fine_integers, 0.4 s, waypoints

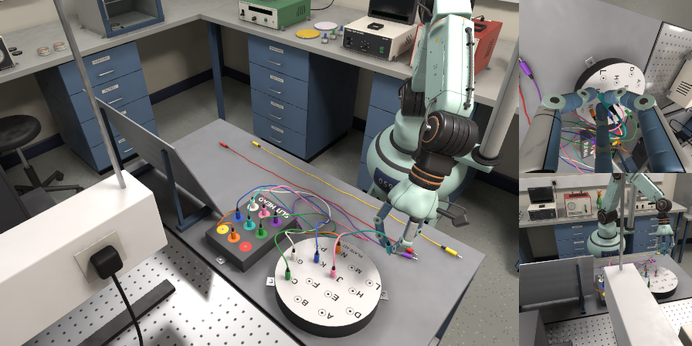R 504 210 143, 41 -4 -91, 84 -37 39, 14, tips 0 -23 146, 9 0 142, -12 1 144. Base. Camera 1043 399 766, -53 -57 -63, -70 71 -4
50354,21035,14298,23533,15794,4663,1351,0,-2270,14639,945,-40,14209,-1209,51,14386,0,0,0

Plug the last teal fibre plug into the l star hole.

53347,20372,10326,20382,16061,5223,0,0,-2278,14642,-466,-179,13480,415,-108,13592,12,0,0
